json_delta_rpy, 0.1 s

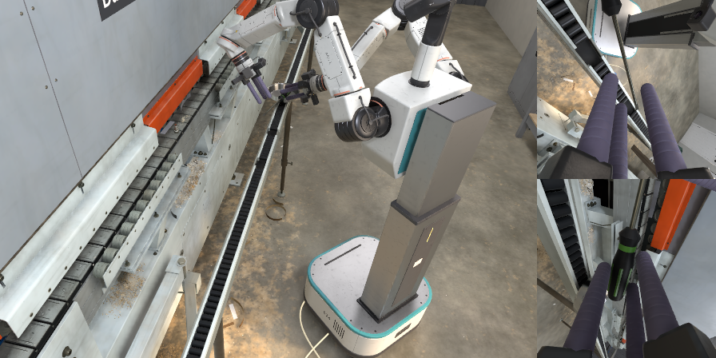R 532 179 1056, 76 45 -47, -23 86 45, 37. L 496 313 1082, -53 -31 -79, -68 -39 62, 34. Camera -663 1108 1837, 62 -45 -64, -56 -83 4

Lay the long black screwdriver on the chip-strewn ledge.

{"right": {"grip": 0.24}, "left": {"position": {"x": -3.1, "y": -1.3, "z": -4.5}}}
